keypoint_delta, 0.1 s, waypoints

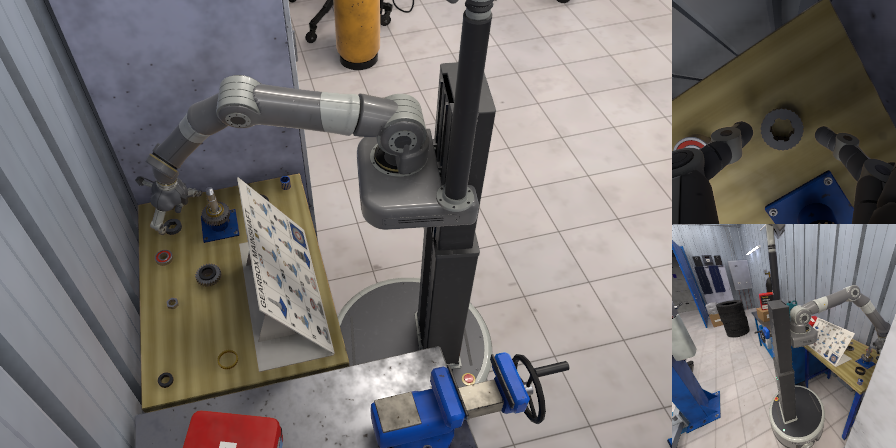R -605 1467 1312, -21 97 9, 38 0 92, 70, tips 0 -48 175, 30 124 157, 0 46 177, -30 124 157. Base. Camera 1513, -4 76 65, 100 6 0

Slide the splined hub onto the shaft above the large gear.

R499503501500499494501500503t500501498i500500501m500498497r500500500
